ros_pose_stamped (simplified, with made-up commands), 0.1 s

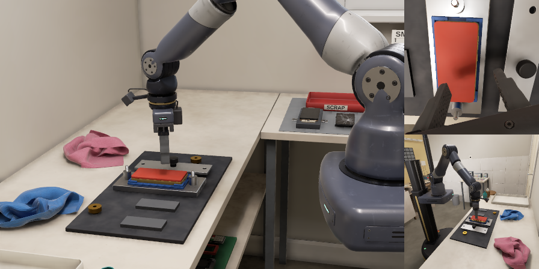R 512 -275 89, 0 0 -100, 15 -99 0, 59. Base. Camera 323 979 557, 7 -95 -32, -100 -7 -2
pose: {position: {x: 0.5120, y: -0.2754, z: 0.0892}, orientation: {x: 0.997, y: 0.074, z: -0.001, w: 0.000}}
gripper: {position: 0.0587}
base: {forward: 0.0000, left: 0.0000, turn_left: 0.000}

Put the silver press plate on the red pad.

pose: {position: {x: 0.5092, y: -0.3060, z: 0.0906}, orientation: {x: 0.959, y: 0.283, z: -0.001, w: 0.000}}
gripper: {position: 0.0526}
base: {forward: -0.0001, left: 0.0000, turn_left: 0.000}
